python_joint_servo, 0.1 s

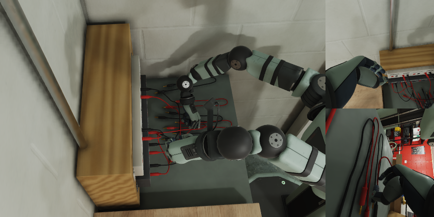R joints 93 37 9 58 -51 -60 -137, 497 -291 20, 36 37 -85, -68 73 3, 9, tips 14 24 90, 14 55 91, 5 37 62, -8 34 56. L joints 154 -1 33 49 30 -63 29, 586 26 587, 4 -61 -79, -92 -33 20, 9, tips 13 -29 105, 18 -50 105, 3 -50 105, -10 -51 102. Torso joints 751. Base. Camera 639 380 1363, -2 -50 -87, -100 6 -1
right.servo_j([1.624, 0.651, 0.154, 1.014, -0.887, -1.048, -2.399])
right.gripper.move(0.009)
right.move_thumb(0.014, 0.024, 0.090)
right.move_index(0.014, 0.055, 0.091)
right.move_middle(0.005, 0.037, 0.062)
right.move_ring(-0.008, 0.034, 0.056)
left.servo_j([2.682, -0.015, 0.581, 0.857, 0.524, -1.091, 0.506])
left.gripper.move(0.009)
left.move_thumb(0.013, -0.029, 0.105)
left.move_index(0.018, -0.050, 0.105)
left.move_middle(0.003, -0.050, 0.105)
left.move_ring(-0.010, -0.051, 0.102)
torso.move(0.751)
base.move(0.000, 0.000, 0.000)

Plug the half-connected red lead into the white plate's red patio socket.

right.servo_j([1.527, 0.574, 0.306, 0.887, -0.869, -1.134, -2.388])
right.gripper.move(0.010)
right.move_thumb(0.014, 0.023, 0.090)
right.move_index(0.014, 0.056, 0.091)
left.servo_j([2.683, -0.017, 0.582, 0.857, 0.525, -1.091, 0.507])
left.move_thumb(0.013, -0.028, 0.105)
left.move_index(0.018, -0.051, 0.106)
left.move_middle(0.004, -0.050, 0.105)
